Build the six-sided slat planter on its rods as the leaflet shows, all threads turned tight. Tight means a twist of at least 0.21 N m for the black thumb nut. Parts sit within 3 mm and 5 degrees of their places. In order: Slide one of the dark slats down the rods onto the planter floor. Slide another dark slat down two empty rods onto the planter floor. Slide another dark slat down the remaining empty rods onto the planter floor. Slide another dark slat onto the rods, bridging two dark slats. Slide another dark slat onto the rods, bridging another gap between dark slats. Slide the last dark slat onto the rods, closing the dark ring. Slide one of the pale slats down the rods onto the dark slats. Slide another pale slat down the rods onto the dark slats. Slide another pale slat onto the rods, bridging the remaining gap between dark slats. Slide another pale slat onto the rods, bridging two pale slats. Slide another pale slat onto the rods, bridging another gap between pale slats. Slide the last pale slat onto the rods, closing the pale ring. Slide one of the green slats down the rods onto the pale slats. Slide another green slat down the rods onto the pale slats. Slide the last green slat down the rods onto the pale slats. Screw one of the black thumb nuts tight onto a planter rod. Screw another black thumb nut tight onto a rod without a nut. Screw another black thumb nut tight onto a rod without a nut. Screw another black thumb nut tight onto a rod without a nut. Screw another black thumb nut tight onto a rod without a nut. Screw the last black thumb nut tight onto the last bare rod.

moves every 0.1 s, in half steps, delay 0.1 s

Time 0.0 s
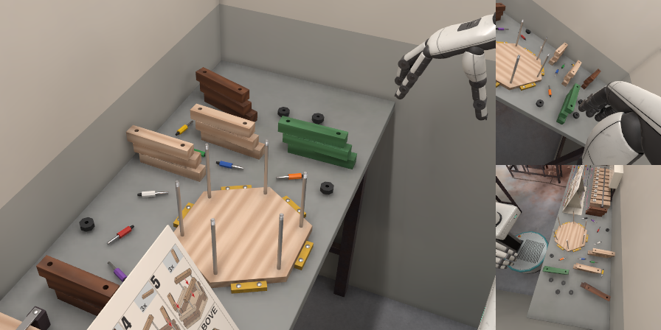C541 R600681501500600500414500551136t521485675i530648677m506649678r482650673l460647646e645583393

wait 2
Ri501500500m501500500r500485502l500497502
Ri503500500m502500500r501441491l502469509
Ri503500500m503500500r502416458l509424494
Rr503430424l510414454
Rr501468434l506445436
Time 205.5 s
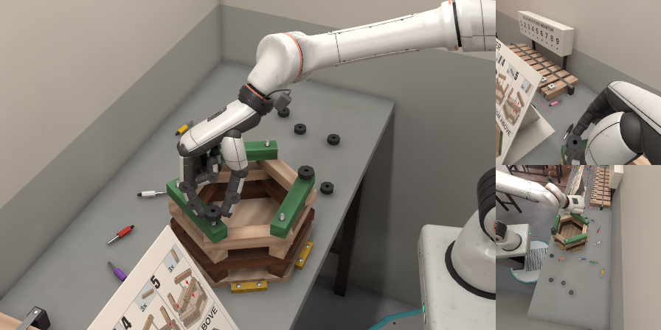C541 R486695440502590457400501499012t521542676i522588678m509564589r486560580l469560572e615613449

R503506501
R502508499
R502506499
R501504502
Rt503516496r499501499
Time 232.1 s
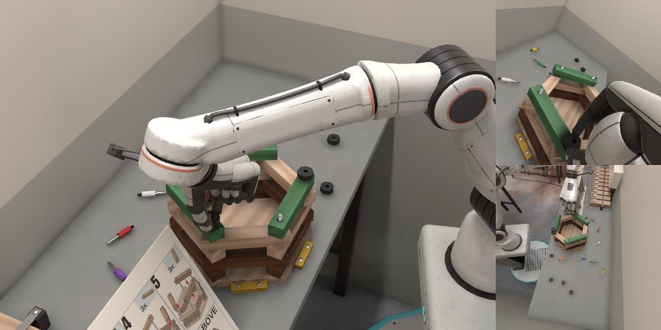C541 R486699440499600501545500589012t519543676i523588678m509564589r486561579l469560572e575628434

Rt501498500i500501500
Rt501498500i500501500
Rt501497500i500503500
R503496501t501498500i500502500
R501484504t501494500i500507500m500498506r500498505l501498504
R502470510500498500500i499507500m500497510l500498504
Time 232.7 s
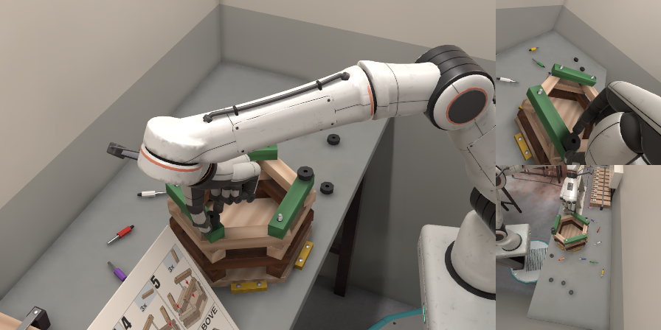C541 R486698440499600501546500589018t520539676i523592678m509564589r486561579l469560572e575628434

R499462537500488500500i498506500m500497511r500496506l501497508
R493462569498474501500t501498500m499500509r500498507l500499505
R496468595498456501500m499501506r500499506l500500504
R503472606500440500500m500500503r500500506l501500502
R511476607501432502500m500500502r500500503l501500502
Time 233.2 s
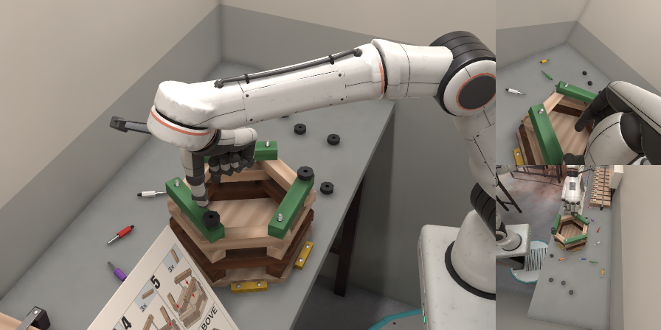C541 R485690453499600500528500596026t521533676i522600678m509561603r486557589l469557580e582624439

R521480603501430502500r500500503l501500502
R530484600501428504500l500500502
R540490592501424504500m500501501l500499502
R547494583501426504500
R551496569501432504500l501499501
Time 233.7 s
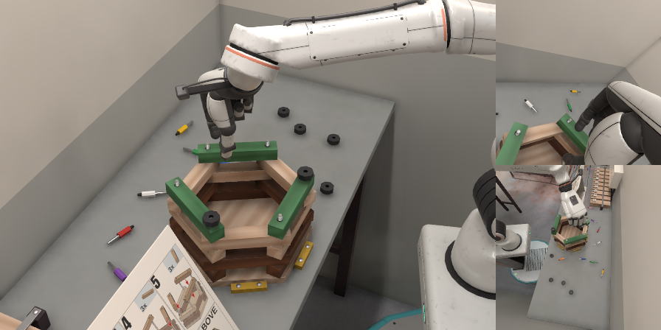C541 R490686479501600498462502592026t521533676i522600678m509561605r486557594l469556584e610614448

R547500553501442504500
R547504547501446504500
R546506539499452503500
R545506530501456502500
R546508528501458502500
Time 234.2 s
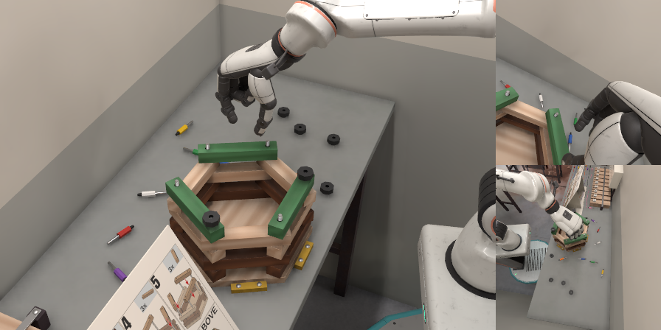C541 R502687494500600498419501558026t521533676i522600678m509562605r486557594l470555585e629613446

R548508525501460502500
R548512521500462500500
R549516518500460500500
R553518517500458500500
R559522515499456498500
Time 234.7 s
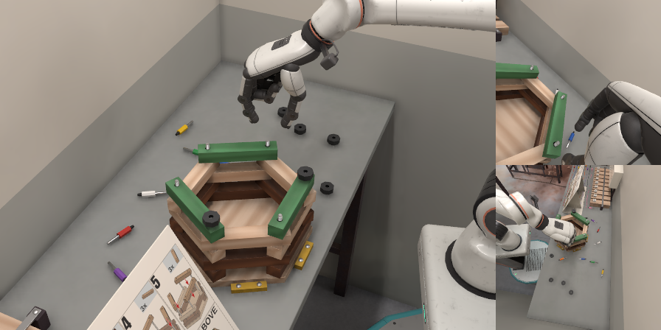C541 R515690500500600499403500523026t521533676i522600678m509562605r486557594l470555585e633614441

R562526511499454498500
R567536508497452499500
R574546505497450499500
R577560502499450498500
R577580495499450496500
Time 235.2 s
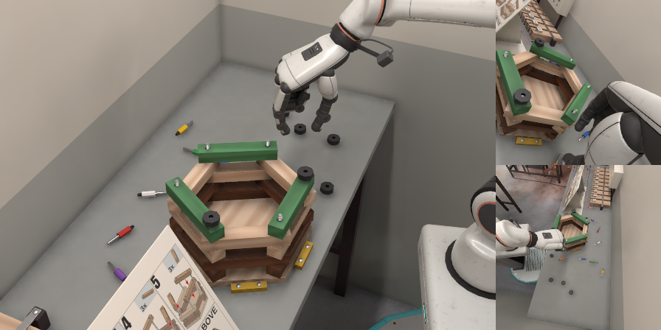C541 R532699502499600499402498479026t521533676i522600678m509562605r486557594l470555585e631613439

R574600492499452496500
R552612491499468496500
R530606493
R513582495498496494500
R506552498
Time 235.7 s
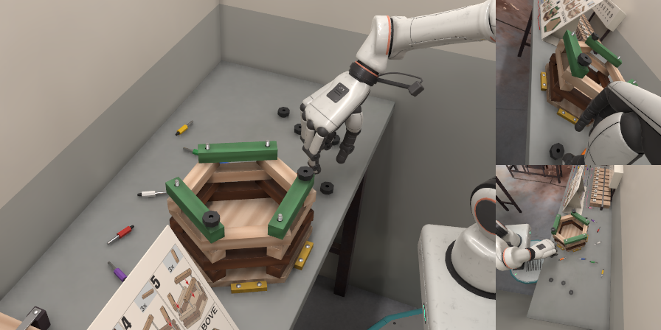C541 R547724501499600499414498449026t521533676i522600678m509562605r486557594l470555585e624613447

R500522500
R502506499502500499500
hold
hold
hold
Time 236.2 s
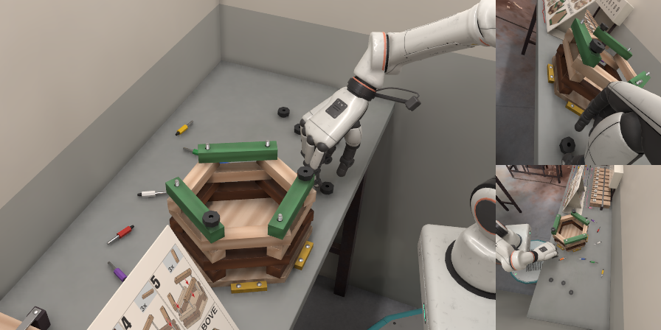C541 R548731501500600499414500449026t521533676i522600678m509562605r486557594l470555585e622613450

hold
R497498497
hold
hold
hold
R500518500t500503500i500496500
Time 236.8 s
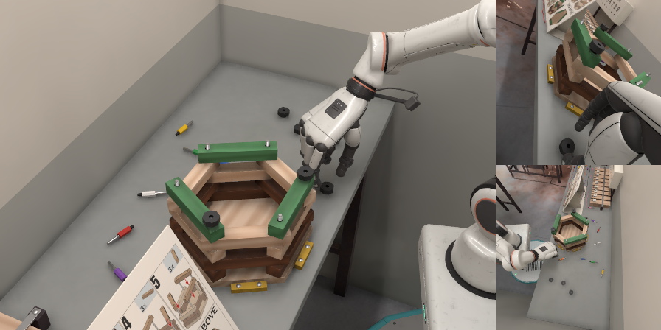C541 R547731500500600499414500449026t521533676i522600678m509562605r486557594l470555585e622613450

R500534500t500504500i500495500
R500536500t500504500i500494500
R500528500t500504500i500494500
R500516500t500503500i500494500
R500508500t500503500i500494499
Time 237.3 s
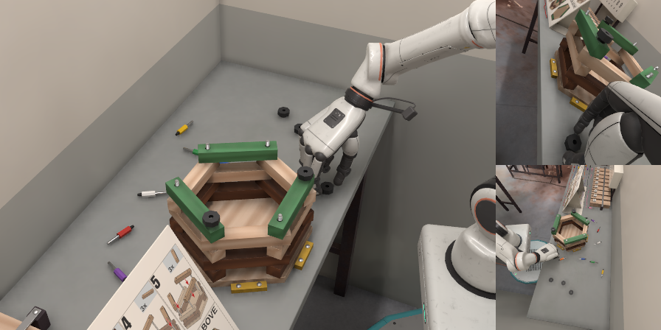C541 R547738500501600499414500449019t521538676i522594678m509562605r486557594l470555585e619613454

Rt500503500i500494500
Rt500504500i500494500
Rt500499500i500499500
Rt500505499i501494498m500500499r500500499l500500499
Rt501512497i502489496m500499495r500500496l500500496
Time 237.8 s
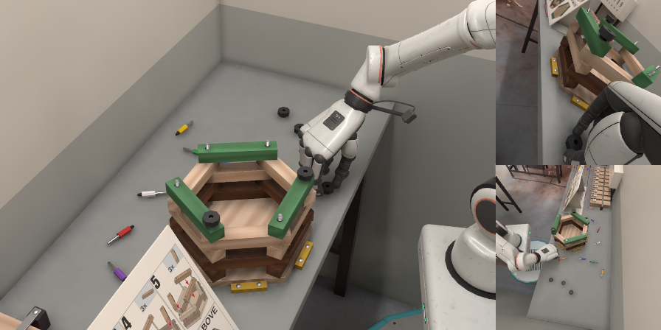C541 R547739500500600499414500449014t522540677i522588679m509562605r486557594l470555585e619613455

Rt501517496i502485495l501500496
R502496499m500500495r500500496l501501496
R502480499t501517496i502485496m500500495r500500496l501501496
R499458498r500500496
R496424495m500500496r500501496l500501497
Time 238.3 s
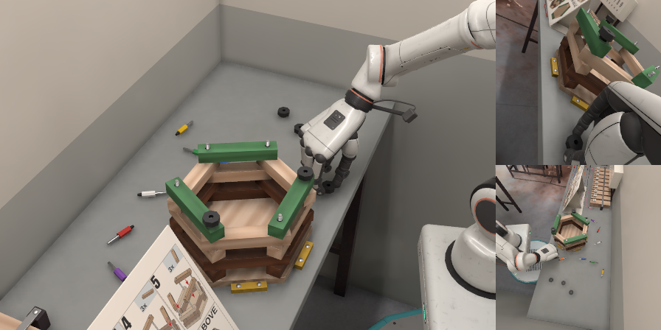C541 R547737500500600499414500449012t521541676i522587678m509562599r486557589l470556579e619613454

R493396488500496500500i502485495m500500496r500501496l500501497
R488382473500488500500
R479378459500478500500t502516496m500500496r499501496l500501497
R470386443497466499500
R464400432497460497500m500501497r499501497l500501498
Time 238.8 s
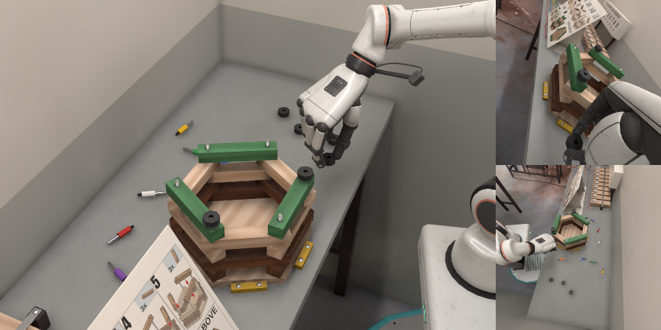C541 R544711495499600501419500441011t521542677i522587678m509562593r486558583l470558575e628613442

R456410416497452499500
R450422403497446499500m500502498r500502499l500501499
R447438396496440499500
R444454393495436498500
R441474385496432499500r499502499
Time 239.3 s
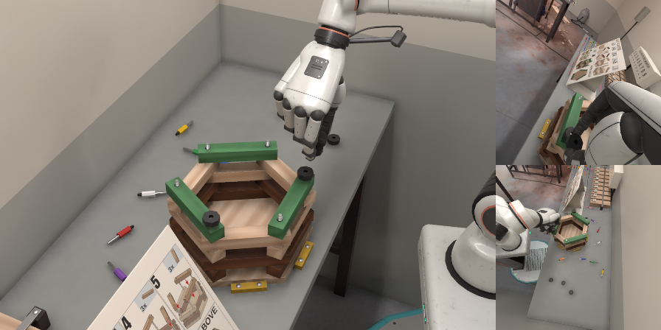C541 R533688473500600501453501412012t521542677i522587678m509564589r486559580l469559572e627613445

R441494385496434499500
R446520394496436499500
R454540410496444499500
R469550439496462499500
R488544473496484501500
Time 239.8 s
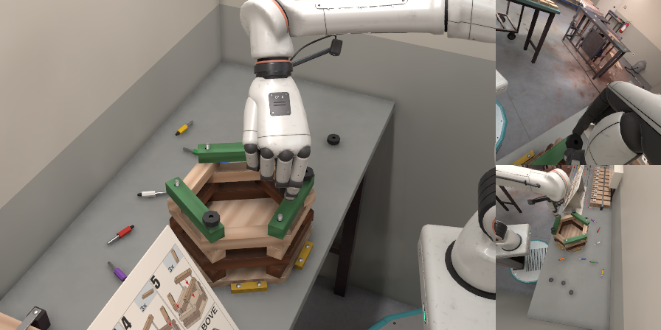C541 R519689444501600501511501401013t521542677i522587678m509564589r485561579l469559572e608614451

R499526492
R502508499
R501500502498500501500
hold
hold
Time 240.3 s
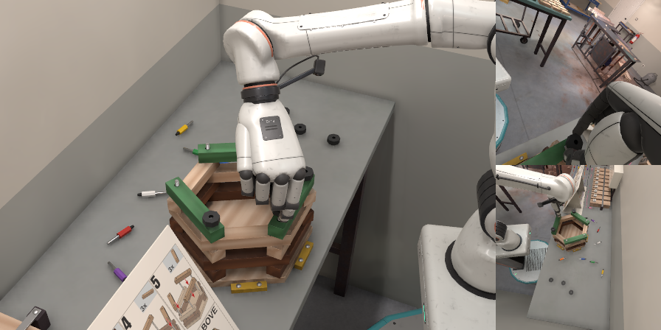C541 R517695441501600499518499402013t521542677i522587678m509564589r485561579l469559572e604615452

hold
hold
R503498501
hold
R503498501
R503498501
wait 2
R503500501
R503504501
R503508501502500499500
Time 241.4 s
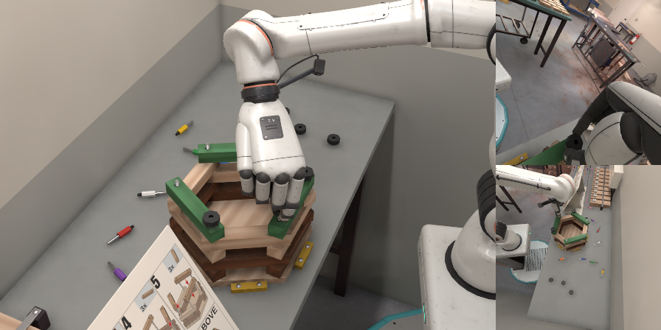C541 R517695441501600499518499402013t521542677i522587678m509564589r485561579l469559572e604615452

R501508502
R500508500
R502508499
R502508499
R503506501
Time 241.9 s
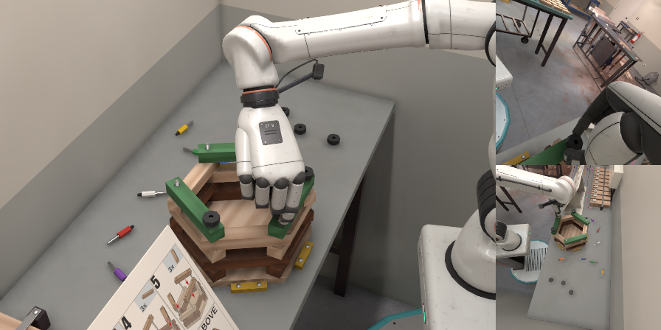C541 R517697441502600500518500402013t521542677i522587678m509564589r485561579l469559572e603615452

hold
hold
R502500499498500501500t501512497i502489497
R502498499496500499500t500504499i500496499
R501498497494500500500t500499500i500501500
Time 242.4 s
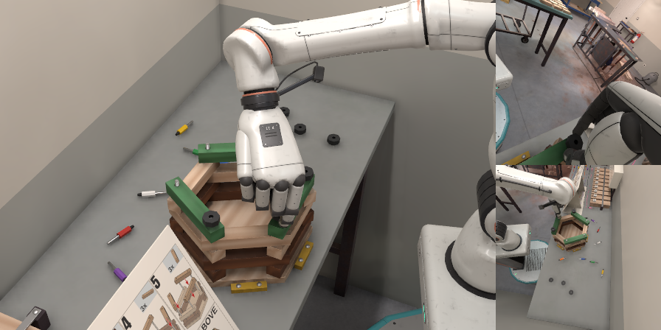C541 R517698441501600500518499402013t522541677i522587678m509564589r485561579l469559572e603615452

R504496494494500500500t500499500i500501500
R521496488494498500500t500499500i500502500
R536498482t500500499i499503500
R536498470t501500499i499507500m500499502r500499502l500499502
R524498455t502503499m500501505
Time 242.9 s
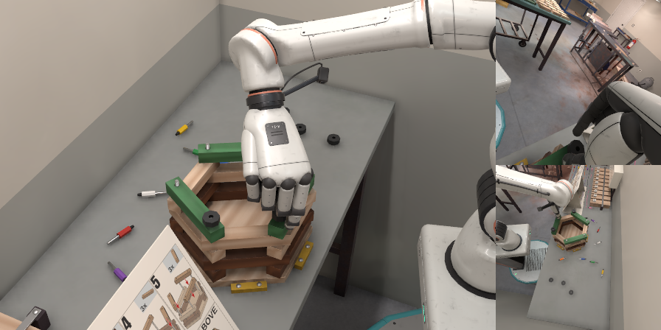C541 R520698439501600495519495402022t520533677i522589678m509564589r485561579l469559572e606615451

R499498451t500506499m500500507r500497508l501497507
R473498457t498508499m500496508r500498506l502496506
R454500480498500501500t493508499m499498509l501498507
R448500504t488503499r500500503l501500505
R459504532t489496501m499502505r500500503
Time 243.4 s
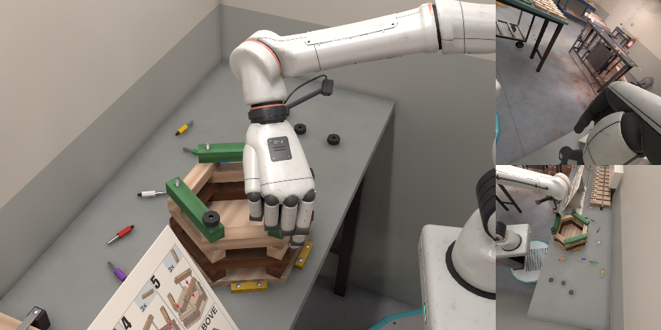C541 R519697429502600495518495402014t529543675i521595678m509561599r485558587l469555580e605615450

R479504548t492491501m500500503r500500503l501500503
R507502549t497489502m500500503r500500503
R529500538t500490502r500500503
R542500521t504492502
R545498501t506496501r500499502
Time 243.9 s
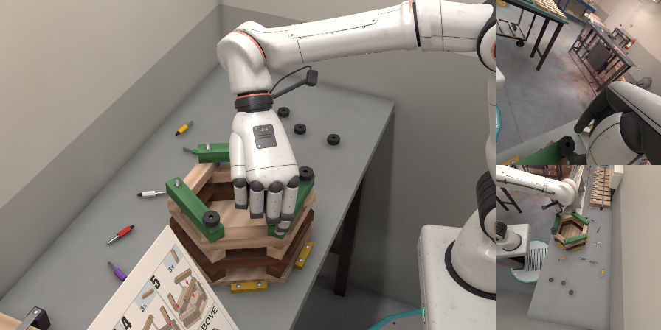C541 R515698438501600494519494402021t514536676i521596678m509562605r486558592l470555585e601616452

R539498477t506500500
R527498463t505503500
R502500454t503506499
R480498456t500508499
R460500472t496509499i500499500
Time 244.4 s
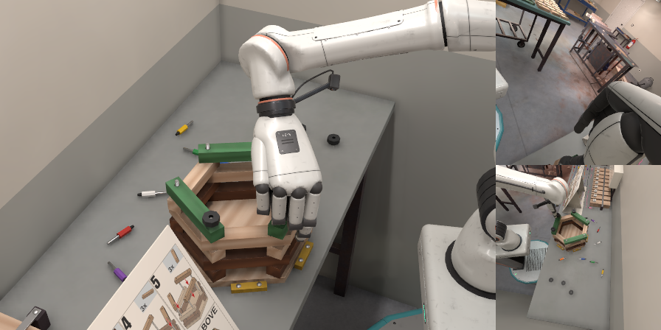C541 R523698433501600495518495402028t526529678i521596678m509562605r486557594l470555585e609614450

R449500493t490509499
R451500522t488503499m499500500
R468502546t486493501
R496504553t491488502
R519504546t495486503i501500500
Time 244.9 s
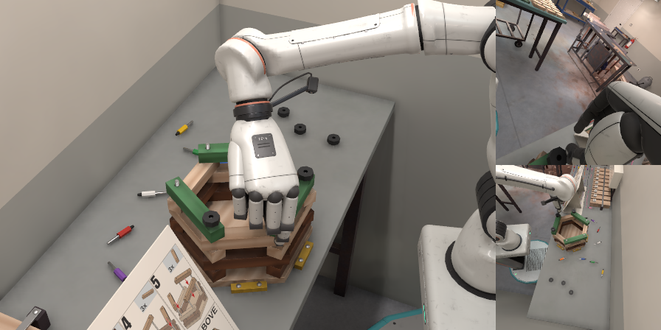C541 R513698433502600495518495402009t521548674i522595678m508562605r486557594l470555585e600616451

R537500527t500489502
R545498507t503493501
R541498483t504497500
R531500467t507502500
R509498456t507507499
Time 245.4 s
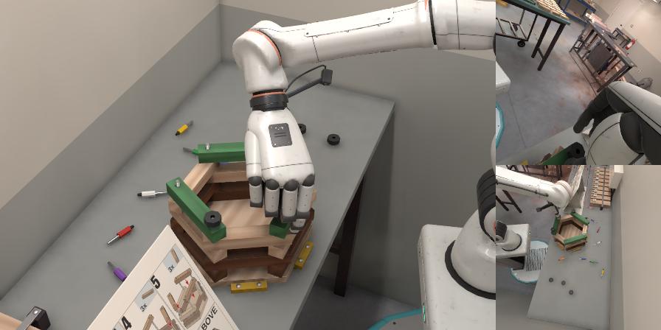C541 R521698438501600495519494402031t515526677i523595678m508562605r486557594l470555585e607614451

R488498451t504513499
R465500462t500516498
R449500483t492519498
R448500510t490515498
R458500530t481513499
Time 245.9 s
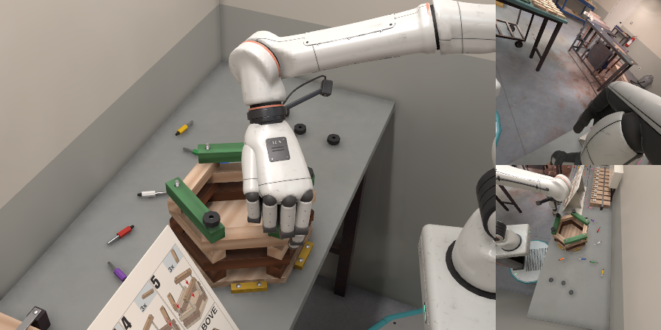C541 R519698430503600496517495402026t542531677i523595678m508562605r486557594l470555585e605615450

R477504542t477506500
R495506544t473497501
R514506533t469488503
R526504518t467483503
R526504497t467480502
